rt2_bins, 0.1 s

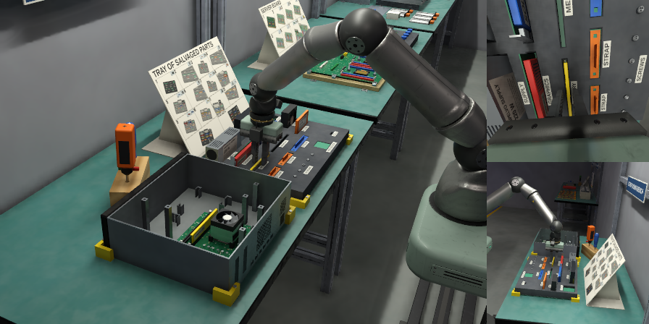R 594 -41 56, 0 0 -100, -100 3 0, 18. Base. Camera 92 1221 800, 35 -80 -49, -91 -42 3

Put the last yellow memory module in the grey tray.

0 128 129 139 128 128 128 214 128 128 128
